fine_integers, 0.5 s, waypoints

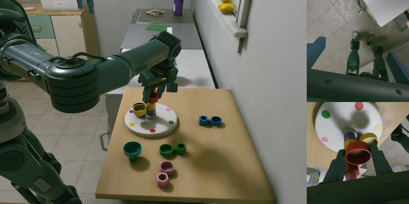R 395 -381 139, 1 34 -94, -100 3 0, 43. L 446 185 311, 0 0 -100, 0 -100 0, 110. Base. Camera -20 -937 573, 50 67 -55, 80 -60 0
39495,-38104,13871,-19969,20609,3472,4276,44639,18486,31126,31413,11,11,11000,0,0,0

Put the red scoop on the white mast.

39487,-38097,10206,-19948,20612,3428,3290,44650,18498,31118,31412,12,7,11000,7,-15,-1
